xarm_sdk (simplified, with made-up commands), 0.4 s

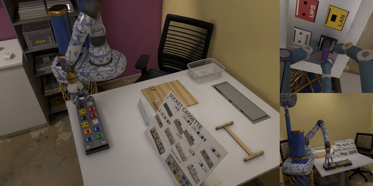R -6 -324 86, 6 -3 -100, -97 -24 -6, 33, tips 0 -25 146, 21 12 147, -21 12 146. Base. Camera 489 -1253 962, -10 76 -64, 99 11 -2
arm.set_servo_cartesian([-5.6, -323.7, 86.3, -176.8, -2.4, -76.3])
arm.set_gripper_position(196)
arm.move_thumb(0.0, -25.1, 146.4)
arm.move_index(20.7, 12.1, 146.6)
arm.move_middle(-20.6, 12.3, 146.4)
base.move(0.0, 0.0, 0.0)

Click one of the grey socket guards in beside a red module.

arm.set_servo_cartesian([28.8, -318.1, 127.4, -177.3, -2.3, -74.8])
arm.set_gripper_position(202)
arm.move_thumb(0.0, -25.9, 146.7)
arm.move_index(21.1, 12.2, 146.7)
arm.move_middle(-21.5, 12.3, 146.3)
base.move(0.0, 0.1, 0.0)
